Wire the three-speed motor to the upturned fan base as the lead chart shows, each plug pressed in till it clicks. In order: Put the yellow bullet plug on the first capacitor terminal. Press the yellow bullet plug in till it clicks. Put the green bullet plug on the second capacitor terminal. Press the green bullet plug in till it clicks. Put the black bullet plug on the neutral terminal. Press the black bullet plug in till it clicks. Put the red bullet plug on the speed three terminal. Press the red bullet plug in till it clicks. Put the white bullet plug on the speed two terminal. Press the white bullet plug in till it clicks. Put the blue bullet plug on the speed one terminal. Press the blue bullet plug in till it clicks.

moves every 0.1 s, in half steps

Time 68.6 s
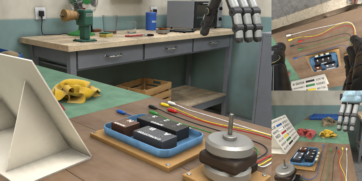C515 R562523493500600500542500409152t500408676i530590678m500590678r470590678e631368529

hold
Ri500503499r500503499
Ri500513494r500513494
Ri500520490r500520490
Ri500528483r500528483
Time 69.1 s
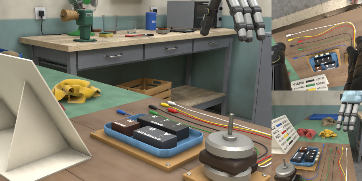C515 R562523492500600500542500409152t500408676i530605671m500590678r470605671e631368529

Ri500522485r500522485
Ri500512491r500512491
Ri500506495r500506495
Ri500503497r500503497
hold
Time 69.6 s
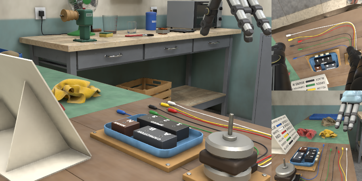C515 R562523492500600500542500409152t500407676i530622659m500590678r470622659e631368529

Ri500503498r500503498 B505500500
Ri500504496r500504496 B517500500
Ri500503497r500503497 B532500500
Ri500501499r500501499 B545500500
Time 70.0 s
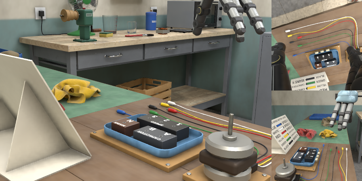C515 R553523488500600500542500409152t500407676i530625657m500590678r470625657e624368526

B553500500
B554500500
B549500500
B539500501
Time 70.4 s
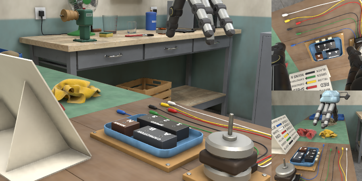C515 R533523479500600500542500409152t500407676i530625657m500590678r470625657e604368516

B525500501
hold
hold
hold
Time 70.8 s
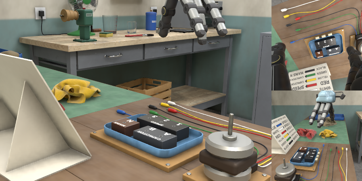C515 R530523477500600500542500409152t500407676i530625657m500590678r470625657e598368513

hold
hold
hold
R499514494507494488500t500501500m500499500
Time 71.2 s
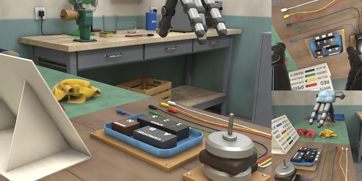C515 R530523477501600501543500410152t500407676i530625657m500590678r470625657e598368513

R493534487514490474500t500504500m500496500
R486550485520486464500t500505500m500495500e430580443
R487554489523484459500t500504500m500496500e431594418
R493544487520484464500t500504500m500496500e439590428
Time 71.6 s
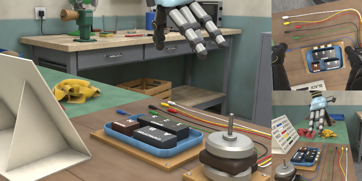C515 R528533475526595516552500415148t500413676i530625657m500585679r470625657e585384503

R493536489516488473500t500504500m500496500
R495520497509494487500
Rt500505501i500498502m500491502r500498502
R502498500t500499499i500501500m500500499r500501500
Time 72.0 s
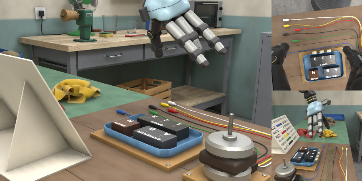C515 R528536474533591523556500417137t500417677i530624657m500578679r470624657e579394497

R502498500500500500500t500501500i500501500m500498500r500501500
R500500500t500509502i500497503m500486502r500497503
R499500502500502500500t500501499i500499500m500500499r500499500
R500504510501508504500t500503499i500501499m500500499r500501499
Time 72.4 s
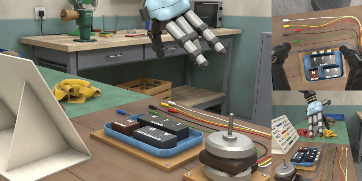C515 R528536474534592522555500416128t500421677i530623659m500573680r470623659e579394497

R500508516504516509500t500503499m500501498
R499512523505522511500t500507499m500494499
R499512523503524514500t500510500m500490500
R499512529504528516500t500511500m500490500
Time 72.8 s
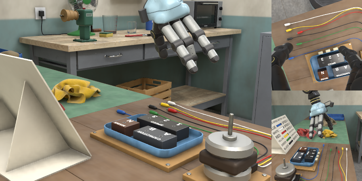C515 R527539479529594520540507409116t500428676i530625657m500567678r470625656e581391497

R499512529506530515500t500508500m500489500
R499514529506530517500t500506500m500489500
R499514529506530517500t500506500m500489500
R499512531506532517500t500507500m500488500
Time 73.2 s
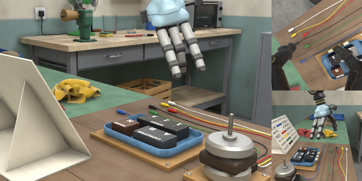C515 R527542486522596518516515402095t500436676i530625657m500554678r470625657e583388497

R499514531506532517500t500508500m500488496
R501514529506530517500t500509500m500488491
R499514529506530517500t500509500m500489487
R499512529506530517500t500509500m500490486
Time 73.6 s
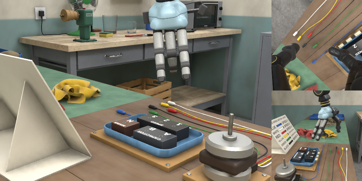C515 R526545492514597519490520403070t500445676i530625657m500538667r470625657e585386495

R499514531506530517500t500509498m500490490
R499514529506530517500t500510493m500490495
R501516529506530517500t500511488m500496498
R499514529506530517500t500511485m500497500
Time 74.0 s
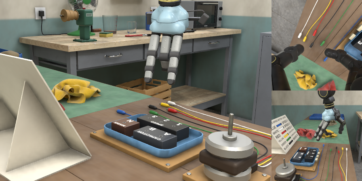C515 R526549498506598520465521409047t500458668i530625657m500528660r470625657e587386491

R501514529506532517500t500510487m500497500
R499516529506532517500t500509492
R499518529506530517500t500507497
R498516527506530517500t500506500
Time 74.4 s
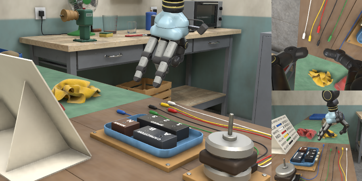C515 R525552505499597524442519421034t500469657i530625657m500526660r470625657e587387485

R500516527506530517500t500497503i500497502m500493497r500497502
R500518527506530517500t500503501i500499500m500500501r500499500
R499518529506530517500t500502500m500501500
R499518529508532517500i500502499r500502499
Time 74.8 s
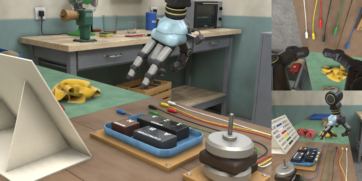C515 R525556511494596529423514438030t500471658i530624657m500525660r470624657e588390478

R500518527508532517500i500501500m500502500r500501500
R500520525506530517500
R500522525506530517500
R500524525508530517500
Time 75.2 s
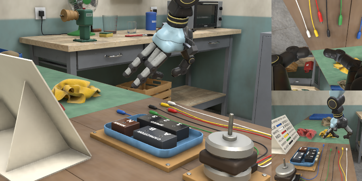C515 R525560517490593535409506459031t500471658i530625657m500526660r470625657e588397468

R499524521508530517500
R501524520506530517500
R501526522506530517500
R500530518506526515500
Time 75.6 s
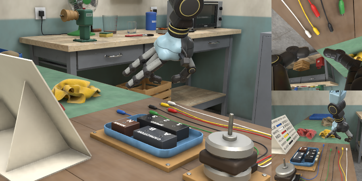C515 R525566522487590542402495481031t500471658i530624657m500526660r470625657e588406458

R499534515505522511500
R498532511504516509500
R500528510504512507500
R501520504
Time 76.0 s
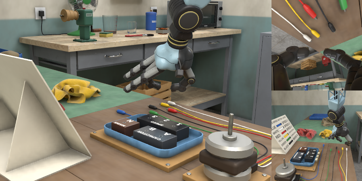C515 R525572524487588546401490492031t500471658i530624657m500526660r470625657e586416452

R500516502
R500508502500500500500
hold
hold
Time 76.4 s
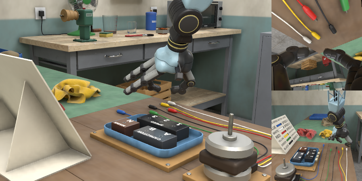C515 R525574524487588546401490492031t500471658i530624657m500526660r470624657e586418452

R497520495500506500500
R492540492500510500500
R494542491
R499532496500502500500
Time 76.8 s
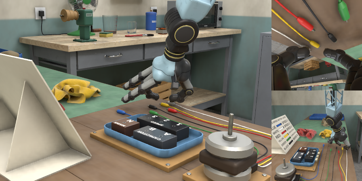C515 R524581523489588547401490497031t500471658i530624657m500526660r470624657e584425450

R502524500
R500520500
R498516500
R500514500
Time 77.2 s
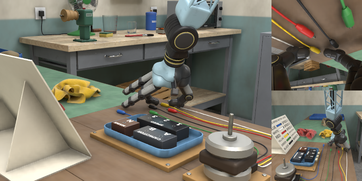C515 R524585523490588547401490497030t500472657i530624657m500526660r470624657e583429450

hold
R500508500t500501501m500499500
Rt500504501m500495500
hold
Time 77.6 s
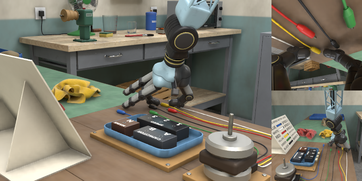C515 R524585523490588546401490497026t500474656i530624657m500523660r470624657e583429450

Rm500495500
Rm500495500
Rt500502501m500495500
Rt500502501m500495500
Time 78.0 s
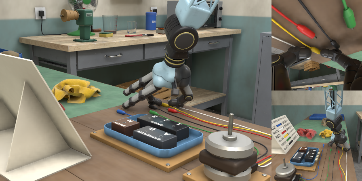C515 R524585523490588546401490497018t500476656i530624657m500518660r470624657e583429450

Rt500503501m500495500
Rt500503501m500500501
Rt500499501m500499500
Rt500501500i500498502m500496498r500498502
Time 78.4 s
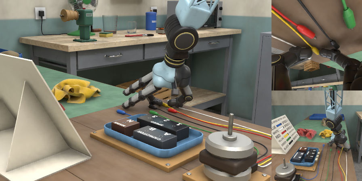C515 R524585523490588546401490497014t500478656i530624657m500516660r470624657e583429450

Rt500503500i500494505m500492496r500494505
Rt500505499i500493506m500490495r500493506
Ri500492506m500493497r500492506
Rt500502501i500492506m500499500r500492506
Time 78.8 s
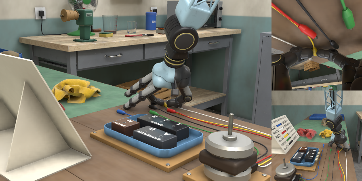C515 R524585523489588546401490497006t500480656i530619662m500509657r470616664e583429450

Rt500502501i500492506m500498500r500493505
Rt500503500i500492506m500497499r500493505
R500506502t500502501m500498500r500496503
Rt500503500m500497499
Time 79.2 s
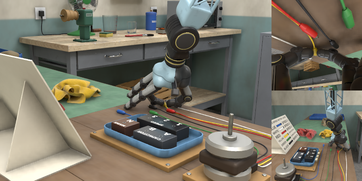C515 R524585523488588546401489497006t500481656i530617664m500510658r470609669e583429450

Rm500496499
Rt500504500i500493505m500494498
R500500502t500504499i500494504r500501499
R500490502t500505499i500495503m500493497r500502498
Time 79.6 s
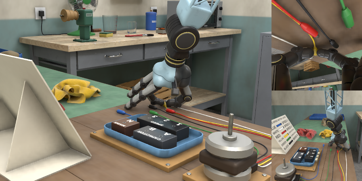C515 R524584523488588546401489497005t500481657i530615665m500510659r470609669e583428450

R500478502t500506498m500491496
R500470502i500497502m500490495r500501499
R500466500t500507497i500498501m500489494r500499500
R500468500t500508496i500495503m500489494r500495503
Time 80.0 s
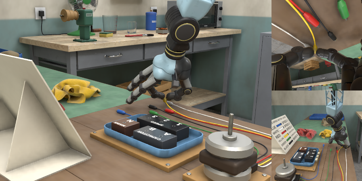C515 R524578523489588546401489497000t500484657i530610668m500504657r470610668e584424450

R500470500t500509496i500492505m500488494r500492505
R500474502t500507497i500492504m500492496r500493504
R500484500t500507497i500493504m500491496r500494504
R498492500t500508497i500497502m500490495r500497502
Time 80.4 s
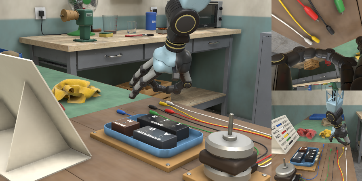C515 R524574523489588546401490497000t500486657i530601673m500504657r470602673e586419451

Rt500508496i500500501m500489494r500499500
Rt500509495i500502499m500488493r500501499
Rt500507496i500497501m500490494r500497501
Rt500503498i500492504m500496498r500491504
